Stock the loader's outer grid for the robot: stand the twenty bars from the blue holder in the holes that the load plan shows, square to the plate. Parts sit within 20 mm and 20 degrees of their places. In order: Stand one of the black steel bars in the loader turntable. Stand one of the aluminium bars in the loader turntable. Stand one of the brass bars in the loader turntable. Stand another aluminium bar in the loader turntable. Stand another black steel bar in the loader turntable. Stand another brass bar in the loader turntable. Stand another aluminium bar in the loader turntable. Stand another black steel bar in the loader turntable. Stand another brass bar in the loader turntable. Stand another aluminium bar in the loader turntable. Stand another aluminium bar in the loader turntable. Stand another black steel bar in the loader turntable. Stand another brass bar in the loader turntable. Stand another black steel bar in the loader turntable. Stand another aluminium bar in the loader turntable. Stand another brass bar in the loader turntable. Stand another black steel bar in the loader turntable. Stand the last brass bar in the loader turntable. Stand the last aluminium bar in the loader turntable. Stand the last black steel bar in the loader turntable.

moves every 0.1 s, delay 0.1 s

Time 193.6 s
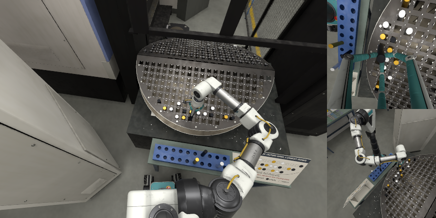C561 R556748384501600508541492591020t500481698i513509699m488509698e618674314

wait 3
Ri451466465m547467467
hold
hold
R498499500
R499503501499500500500
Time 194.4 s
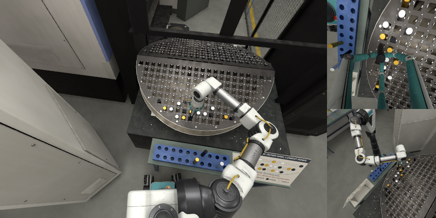C561 R556748384501600509541491591020t500481698i513509699m488508698e618674314

R499505502
R499505503
R500502505
R500501506502500500500
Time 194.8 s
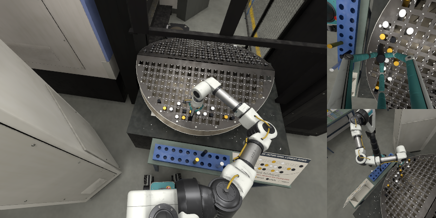C561 R556751384501600508541493591020t500481698i513509699m488508698e617675315

R499504500506500499500
R498511492511500498500
R497523485515500497500
R496535482518500497500
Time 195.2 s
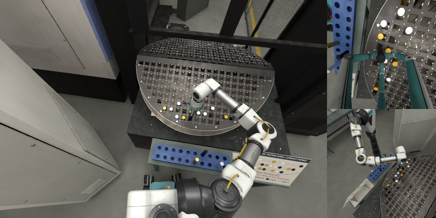C561 R556753385502599512541488590020t500480698i513508699m488508698e618676314

R496547485519500497500i452465465
R496553490518500498500
R497551497513500499500
R498545503
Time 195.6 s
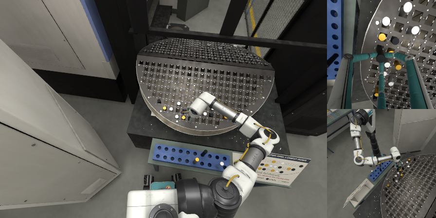C561 R556767383506595531541470586020t500480698i513507699m488507698e622681308

R499534505
R500523505
R499513502
hold
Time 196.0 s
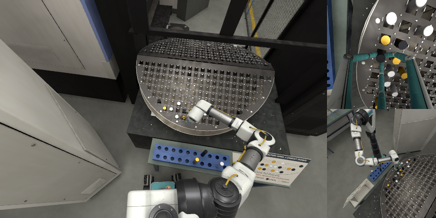C561 R556780385506593536541465584020t500480698i513507699m488507698e620687307

hold
hold
hold
R499499498t500521493i473481486m525482487
Rt500499500i500500501m500500501
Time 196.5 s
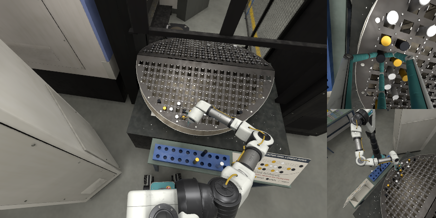C561 R556782386506593536541464584020t500480698i513508699m488508698e619688307

Ri501500500m499500500
R499496497t500499500i501501500m499501500
R499482492t500499500i501500499m499500499
R499467483499500500500t500498500i501500499m499500499
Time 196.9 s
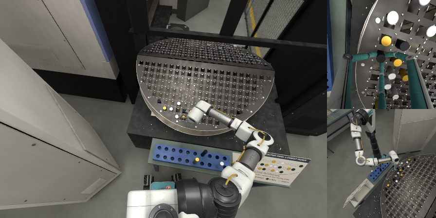C561 R556782386506593537541464584026t500478698i516510700m486510699e619688308

R501464466496500500500t500493501i509504500m491505500
R503473448493500501500i509505500
R506489436490500501500t500496501i507504500m493504501
R508503430489500501500t500501500i502501500
